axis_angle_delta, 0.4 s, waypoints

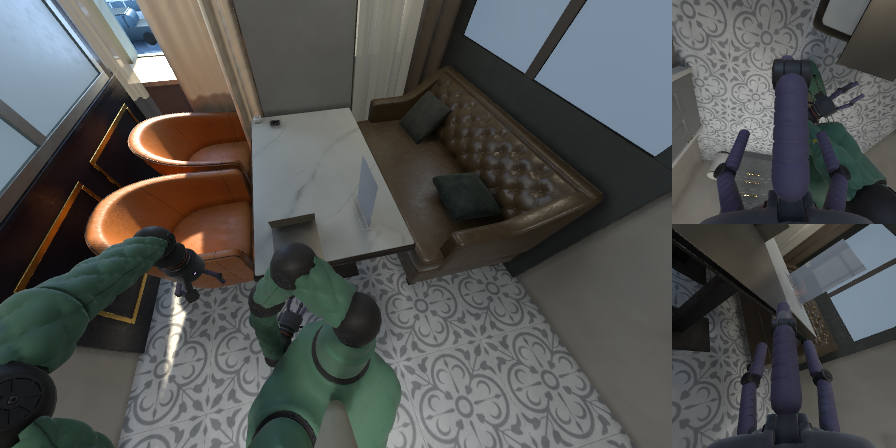R 284 -237 14, 20 -98 -2, 2 -2 100, 57. L 492 -52 286, 0 0 -100, 0 -100 0, 102. Camera 13 -61 972, 30 -48 -83, -85 -53 0

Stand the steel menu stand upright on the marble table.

right position: 1.6 -1.6 -0.1
left position: 0.0 0.0 0.0; rotation: 0.90 0.44 0.09 0.1
